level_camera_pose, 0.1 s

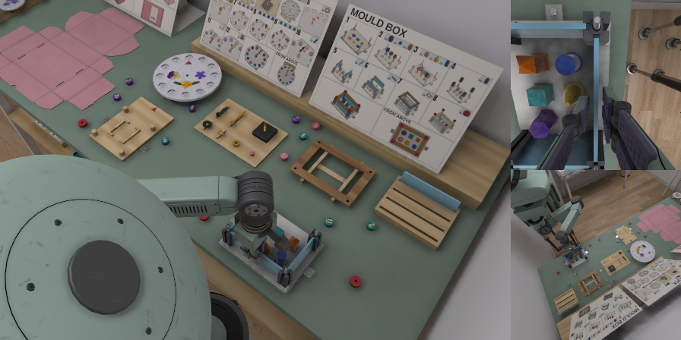R -1 923 430, 0 100 0, -63 0 -78, 17. Base. Camera 987, 0 81 58, 100 0 0
R500731357500600500437500422017 B500500500

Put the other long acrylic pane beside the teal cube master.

R500726357500600500438500422017
